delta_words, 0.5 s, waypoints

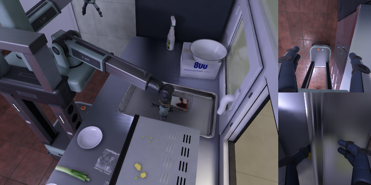R 123 939 613, -2 100 -7, 28 7 96, 66, tips 0 -41 144, 12 43 145, -12 43 145. L -384 676 1453, 0 100 0, 96 0 -28, 126, tips 0 75 145, 12 -74 147, -12 -74 147. Camera 1776, -1 74 67, 100 2 0

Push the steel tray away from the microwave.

R right 6 away 18 tipaway 0 open 1t500498499i500500500m500500500 L away 1
